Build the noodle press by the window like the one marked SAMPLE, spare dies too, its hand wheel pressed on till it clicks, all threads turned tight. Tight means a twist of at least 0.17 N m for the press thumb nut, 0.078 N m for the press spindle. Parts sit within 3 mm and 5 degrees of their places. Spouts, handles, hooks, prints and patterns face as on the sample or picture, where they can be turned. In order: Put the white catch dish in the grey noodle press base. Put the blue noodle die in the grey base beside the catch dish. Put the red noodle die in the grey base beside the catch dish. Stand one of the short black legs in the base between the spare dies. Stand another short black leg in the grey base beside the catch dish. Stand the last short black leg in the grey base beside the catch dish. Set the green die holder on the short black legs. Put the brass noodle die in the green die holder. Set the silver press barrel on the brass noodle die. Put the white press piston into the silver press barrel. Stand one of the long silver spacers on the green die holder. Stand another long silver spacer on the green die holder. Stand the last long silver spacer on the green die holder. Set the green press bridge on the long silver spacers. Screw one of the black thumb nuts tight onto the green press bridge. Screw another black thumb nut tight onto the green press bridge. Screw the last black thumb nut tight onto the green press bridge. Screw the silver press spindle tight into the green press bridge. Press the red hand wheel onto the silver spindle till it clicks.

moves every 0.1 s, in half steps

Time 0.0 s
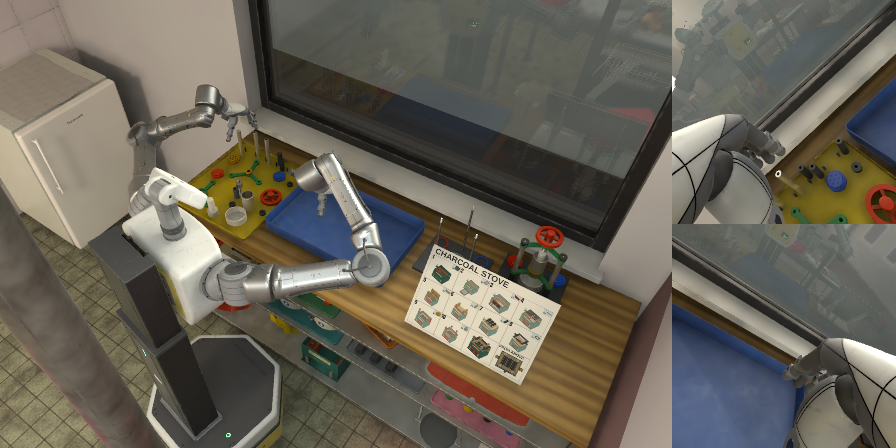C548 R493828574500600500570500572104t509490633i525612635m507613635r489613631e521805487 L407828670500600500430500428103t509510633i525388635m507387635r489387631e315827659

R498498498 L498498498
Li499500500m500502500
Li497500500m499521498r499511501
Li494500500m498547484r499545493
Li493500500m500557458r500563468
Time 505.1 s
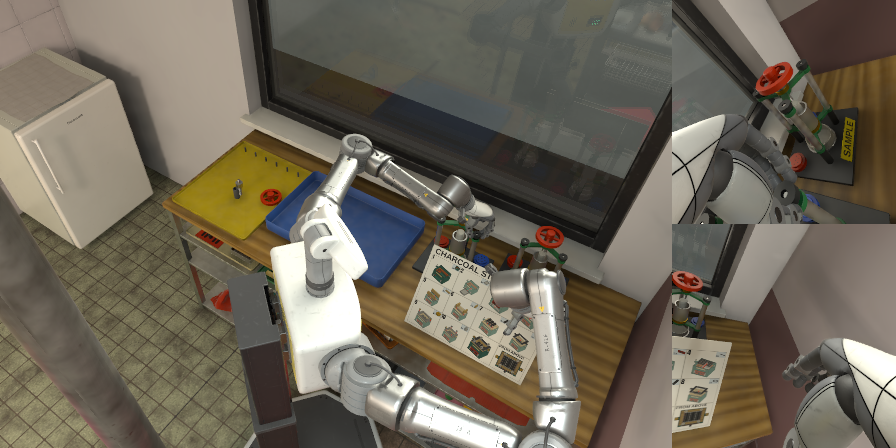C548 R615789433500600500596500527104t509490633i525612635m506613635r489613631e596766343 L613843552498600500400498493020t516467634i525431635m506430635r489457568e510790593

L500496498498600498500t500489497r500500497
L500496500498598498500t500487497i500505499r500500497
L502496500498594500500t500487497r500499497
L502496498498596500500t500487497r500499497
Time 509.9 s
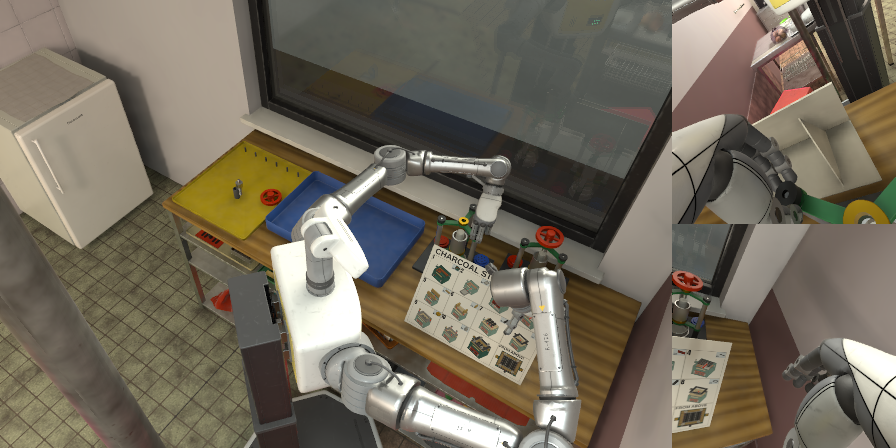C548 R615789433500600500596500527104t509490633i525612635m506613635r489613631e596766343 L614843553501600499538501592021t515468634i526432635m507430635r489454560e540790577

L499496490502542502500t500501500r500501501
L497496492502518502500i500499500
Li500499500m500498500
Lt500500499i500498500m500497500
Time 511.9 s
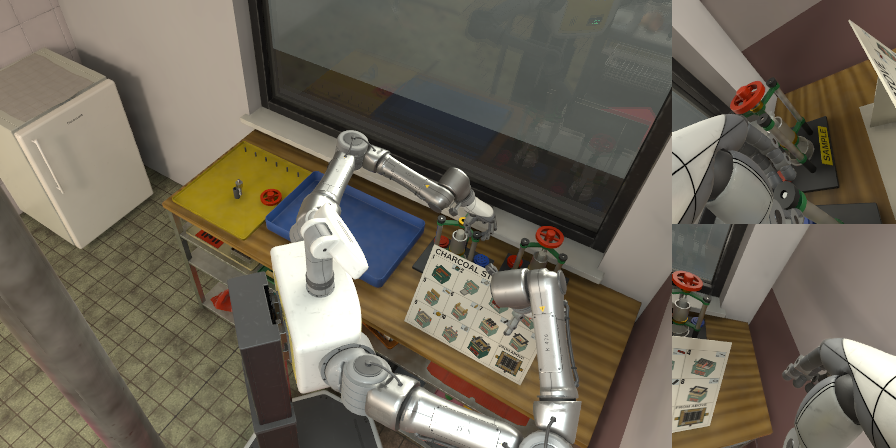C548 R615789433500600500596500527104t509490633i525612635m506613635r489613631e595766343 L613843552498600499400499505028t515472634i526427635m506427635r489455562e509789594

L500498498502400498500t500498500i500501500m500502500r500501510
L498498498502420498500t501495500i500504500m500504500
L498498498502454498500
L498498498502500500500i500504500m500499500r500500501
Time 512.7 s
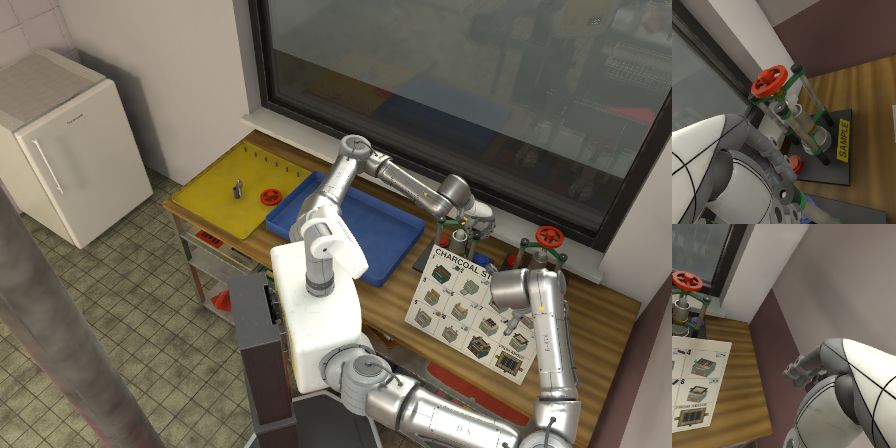C548 R615789432500600500596500527104t509490633i525612635m506613635r489613631e595765343 L613844552498600500400498498020t516467633i525431634m507428635r489456569e509790593

L500496502498602498500t500489497i500504499m500507498r500500497
L502496502498600500500t500489497r500500497
L504496500498598500500t500488497r500500497
L504496498498602498500t500488497r500500497
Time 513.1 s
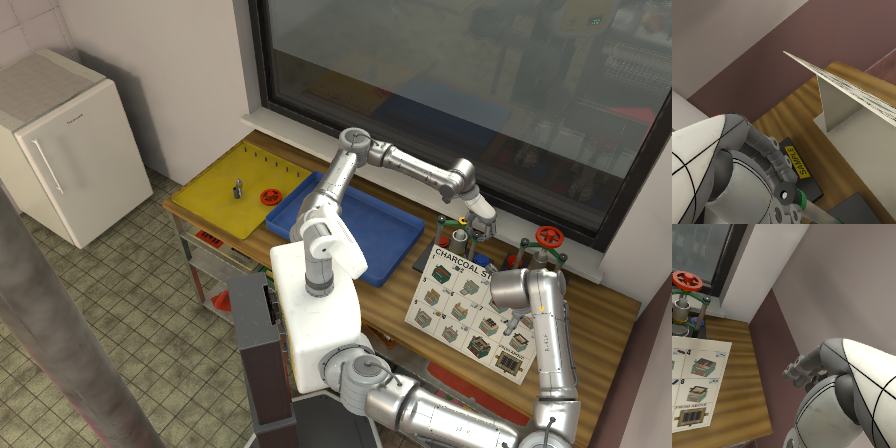C548 R615789432500600500596500527104t509490633i525612635m506613635r489613631e595766343 L613844552499600501424499565020t516468634i526433634m507430635r489456566e512785593

L502496496498606498500t500487497i499502500r500499497
L502496496498608500500t500487497r500499497
L505496494498608500500t500487496m500505498
L503496492500608500500t500487496r500499498
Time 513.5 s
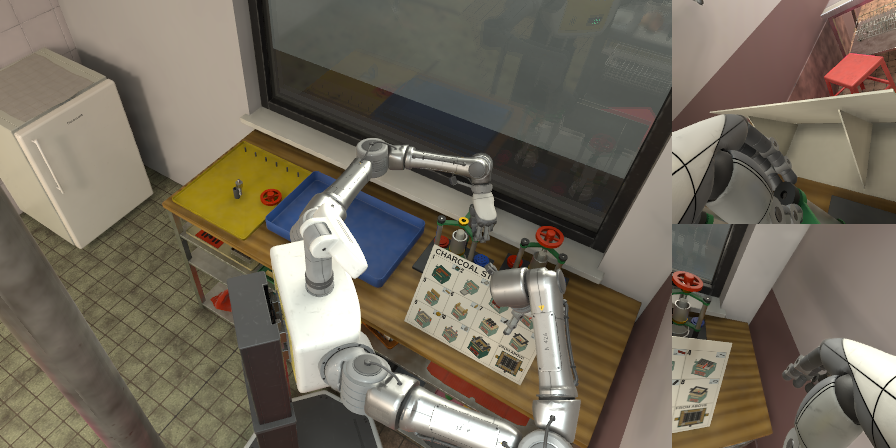C548 R615789433500600500596500527104t509490633i525612635m506613635r489613631e595766343 L613843553500600500490500599020t516468634i525432635m507430635r489455562e528791585

L503496490500606500500t500490497i500502499m500504499e606502429
L503496490500588502500t500497500i500501500m500501500r500500501
L501496488500560502500t500500501i500499500m500499500
L501496490502514502500t500499500
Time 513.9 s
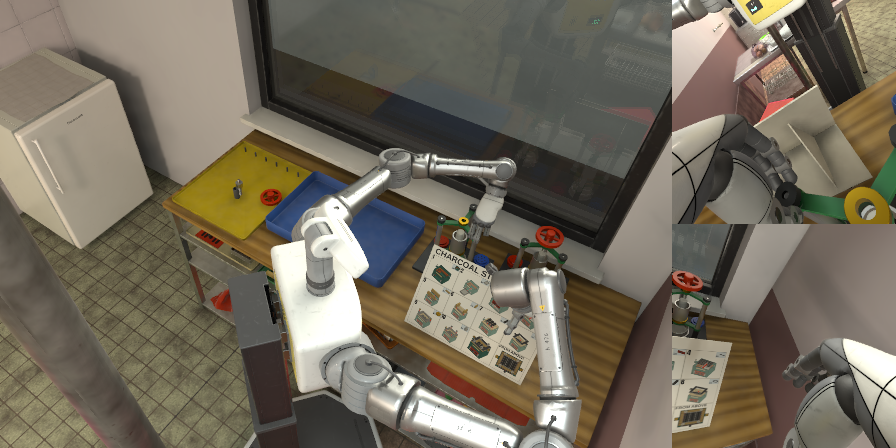C548 R615789433500600500596500527104t509490633i525612635m506613635r489613631e595765343 L614843552500600499549501587023t515470635i526432635m507430635r489455562e543791575

L499496492502468502500t500499499i500499500m500498500
L496498498502430500500i500498500m500498500
L494498499500406500500t500500499i500497500m500497500e426494554
L494496501500394500500m500498500
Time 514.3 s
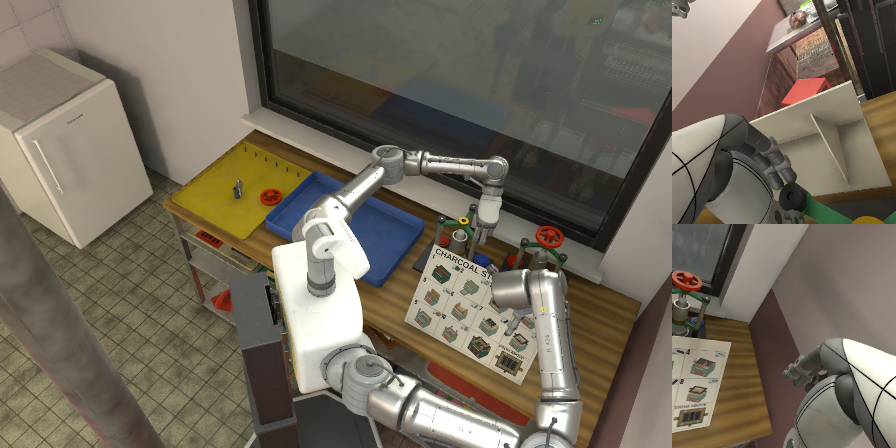C548 R615789432500600500596500527104t509490633i525612635m506613635r489613631e595765343 L614844551499600501509499600029t515474634i525430635m507427635r489455562e534790582

L494496501498392498500t500498499
L496498500498392498500t500498499
L496498500500394498500t500498499
L496498498500396498500t500499500
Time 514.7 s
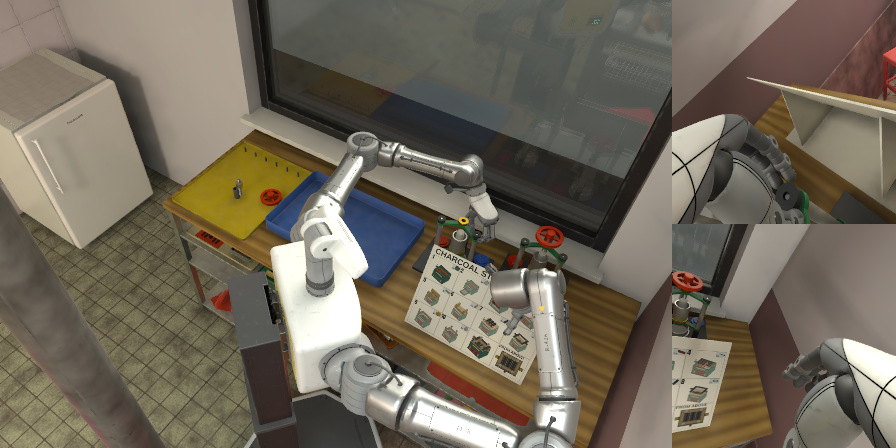C548 R615789432500600500596500527104t509490633i525612635m506613635r489613631e595766343 L614843552498600501444499583028t515472633i525429635m507426635r489455562e515786592

L496498496498400498500t500501501i500499500r500501501
Re502502502 L497498494498402498500r500501503e473522509
L498498496500400498500i500498500r500501505
L498498498502396498500r500501506
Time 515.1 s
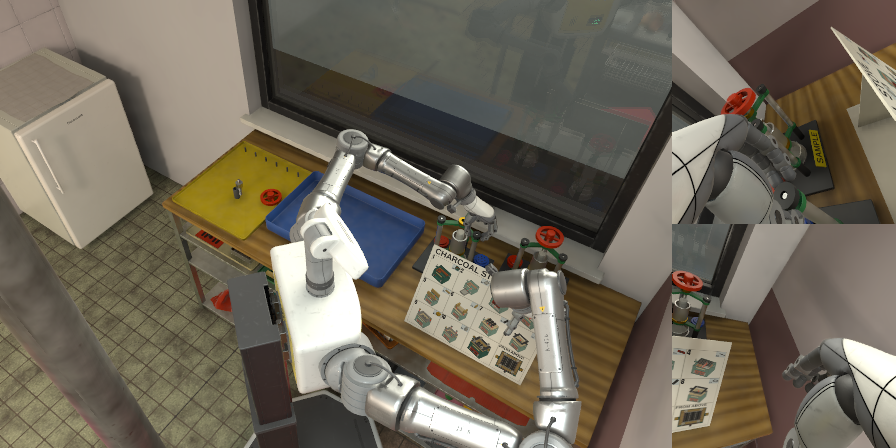C548 R615789432500600500596500527104t509490633i525612635m506613635r489613631e595766343 L613843552498600499401498516029t515473634i525427635m507426635r489456565e508788594

L498498498502394496500t500499500i500499501r500501506
L498498498502408496500t501496500i500503501m500503501r500500504
L500496498502430498500t501495500m500504500
L498496498502474500500t501495500i500505500m500502500
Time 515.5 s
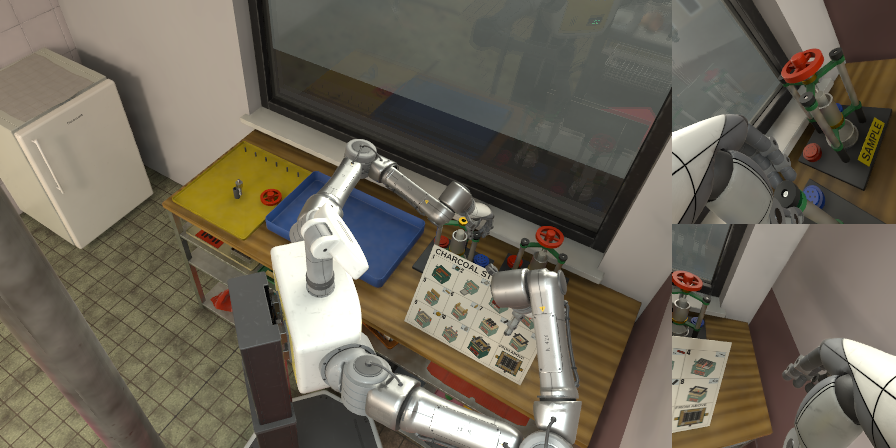C548 R615789432500600500596500527104t509490633i525612635m506613635r489613631e595766343 L613843552500600499412500453025t515469634i525429636m507427636r489457571e516795591

L498498498502520500500t500498499i500501499r500500499
L496498500502560500500t500494498i500502499m499503498r500500497
L496498502500588500500t500492498i499503499m499505498
L498498502500602500500t500491498i499504499m500505498r500500497
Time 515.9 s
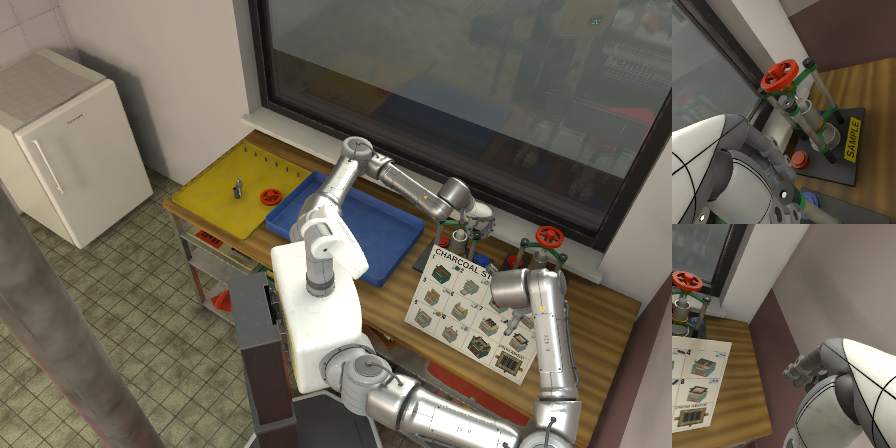C548 R615789432500600500596500527104t509490633i525612635m506613635r489613631e595765343 L613843552499600500401499487021t516466633i525431635m506428635r489456569e510792593

L500498502498604498500t500491497i499505498m500506498r500500497
L502498502498600498500t500490497r500500497
L502496500498598500500t500488497i500505499m500507498r500500497
L502496500500598500500t500488497i500504500r500499497
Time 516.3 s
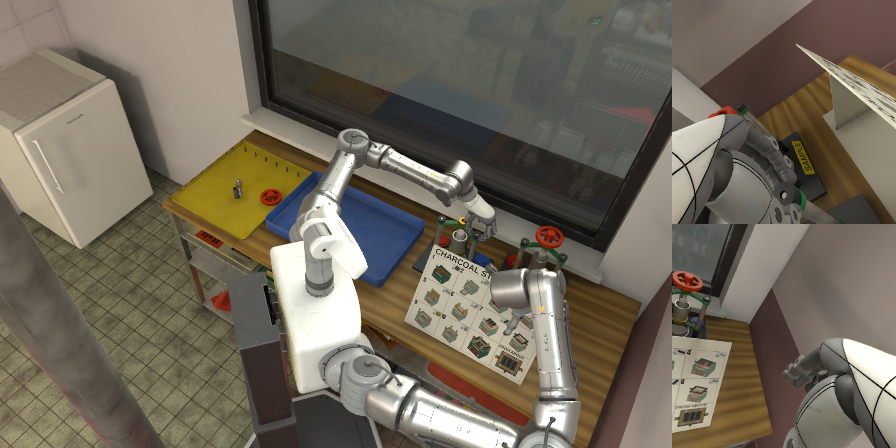C548 R615789432500600500596500527104t509490633i525612635m506613635r489613631e595766343 L613844552499600500417499556020t516467633i525433634m506429634r490456565e510786593

L502496498498604500500t500487497m500505499r500499497
L502496496498608500500t500487497i499503499r500499497
L503496494498608500500t500487497
L505496492498608500500t500487496r500499498
